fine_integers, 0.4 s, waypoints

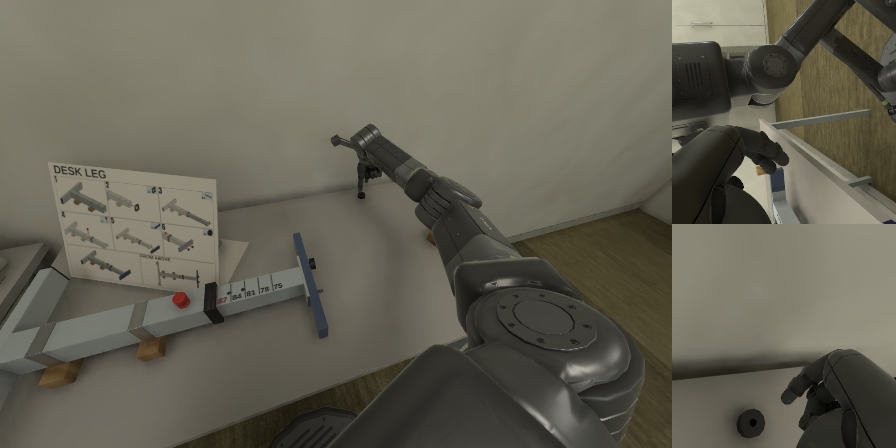R 587 -582 75, -4 7 -100, 48 -87 -8, 36, tips 15 12 124, 15 82 125, 7 43 74, -10 41 66, -21 39 60. L 216 391 174, 49 -57 -66, 77 64 1, 81, tips 15 2 124, 23 -94 125, 6 -95 125, -10 -41 66, -22 -40 59. Base. Head -37 42. Camera 80 -50 579, 56 -45 -70, -61 -79 3
58701,-58221,7539,-29655,-7567,263,3585,1491,1172,12441,1534,8201,12550,652,4311,7393,-998,4072,6561,-2102,3941,5958,21624,39108,17375,9868,21072,-4362,8143,1453,168,12393,2333,-9437,12535,638,-9512,12506,-985,-4052,6624,-2163,-3961,5903,0,0,0,-6524,7390

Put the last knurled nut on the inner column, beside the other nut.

59694,-58560,5916,-30209,-8292,133,3629,1474,1212,12399,1531,8224,12531,577,4359,7328,-1001,4072,6553,-2073,3943,5977,21607,39093,17386,9865,21069,-4374,8161,1461,249,12414,2331,-9531,12530,644,-9572,12528,-986,-4056,6639,-2134,-3952,5843,-1,-1,-1,-6517,7391
